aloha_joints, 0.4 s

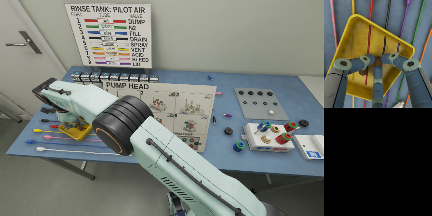R joints -49 57 45 -8 60 88, 463 546 26, 13 14 -98, 80 -61 2, 14, tips 0 -15 146, 13 7 147, -13 7 146. Torso joints 220. Base. Head -10 53. Camera 48 197 610, 59 -11 -80, -17 -98 0
[-0.848, 0.989, 0.794, -0.146, 1.051, 1.537, 0.10, 0.000, -0.015, 0.146, 0.013, 0.007, 0.147, -0.013, 0.007, 0.146, 0.220, 0.000, 0.000, 0.000, -0.176, 0.926]

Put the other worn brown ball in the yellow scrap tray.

[-0.848, 0.988, 0.794, -0.146, 1.051, 1.537, 0.17, 0.000, -0.020, 0.147, 0.017, 0.009, 0.147, -0.018, 0.010, 0.147, 0.220, 0.000, 0.000, 0.000, -0.176, 0.926]
